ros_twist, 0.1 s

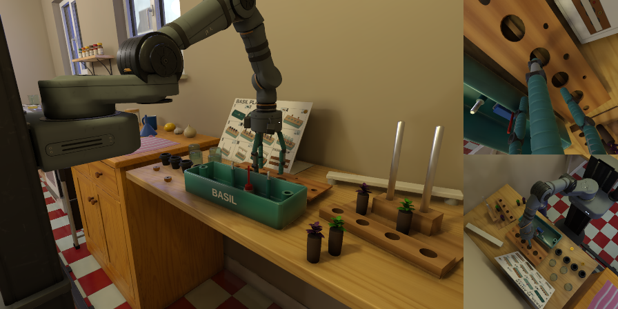R 565 -99 62, 1 0 -100, 100 0 1, 84. Base. Camera -111 -639 370, 66 69 -28, 72 -70 -2

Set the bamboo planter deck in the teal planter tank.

twist: {linear: {x: 0.002, y: -0.002, z: -0.092}, angular: {x: 0.00, y: 0.00, z: 0.00}}
gripper: {position: 0.084}
cmd_vel: {linear: {x: 0.000, y: 0.000}, angular: {z: 0.00}}
